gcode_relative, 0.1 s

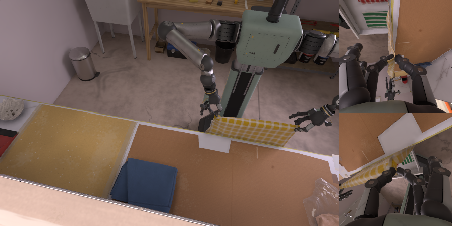R 464 -197 1030, 16 34 -93, -36 -85 -38, 0, tips 0 -8 146, 23 78 145, 0 9 148, -23 78 145. L 461 241 1031, 18 -50 -85, 98 1 20, 0, tips 0 7 145, 23 -78 145, 0 -9 148, -23 -77 145. Base. Camera 1230 -285 1979, -59 -14 -79, -23 97 1

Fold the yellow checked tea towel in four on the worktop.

T1 G91 G1 X4.9 Y0.0 Z-2.3
T2 G91 G1 X4.9 Y-0.2 Z-1.9
